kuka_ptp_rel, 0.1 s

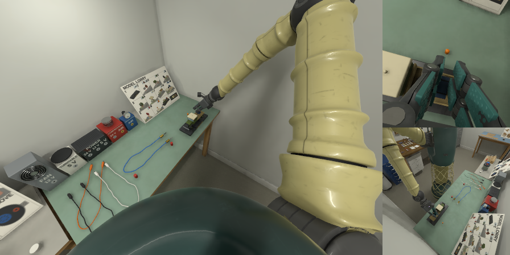R joints 127 24 10 103 71 -10 52, 831 -231 870, 45 41 -80, 67 -74 0, 17. Torso joints 642. Base. Camera 126 -18 1488, 64 -15 -75, -23 -97 0

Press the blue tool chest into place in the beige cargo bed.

PTP_REL {A1 -0.29, A2 0.19, A3 0.22, A4 -0.14, A5 0.02, A6 0.17, A7 -0.23}
GRIP(9.1)
